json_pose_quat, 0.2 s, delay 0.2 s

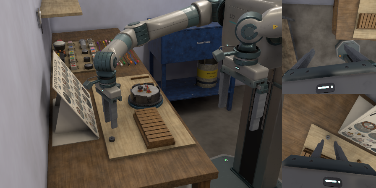R 724 -6 896, -2 0 -100, 15 -99 0, 43. L 455 392 1080, 0 0 -100, 0 -100 0, 128. Base. Camera 1021 976 1552, -36 -81 -46, -91 41 -2
{"right": {"position": [0.724, -0.006, 0.896], "rotation": [0.000, -0.997, -0.076, 0.008], "gripper": 0.043}, "left": {"position": [0.455, 0.392, 1.080], "rotation": [0.000, 1.000, 0.001, 0.000], "gripper": 0.128}, "base": [0.000, 0.000, 0.000]}

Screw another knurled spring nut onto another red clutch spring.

{"right": {"position": [0.731, 0.001, 0.863], "rotation": [0.002, -0.995, -0.104, 0.001]}}
